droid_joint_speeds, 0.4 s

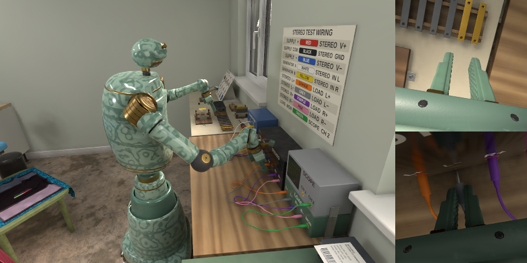R joints 52 16 -48 75 53 -94 68, 617 -140 44, 40 0 -92, -1 -100 0, 10. L joints 2 60 17 109 91 -101 40, 444 505 160, 39 1 -92, 1 -100 -1, 23. Torso joints 311. Base. Camera 272 -1104 707, 2 91 -41, 100 -5 -7

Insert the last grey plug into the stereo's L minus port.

[0.16, -0.12, 0.00, -0.39, -0.03, 0.20, -0.21, 1.00, 0.02, 0.00, -0.02, -0.01, 0.00, 0.00, 0.00, 0.79, 0.000, 0.000, 0.000, 0.000]
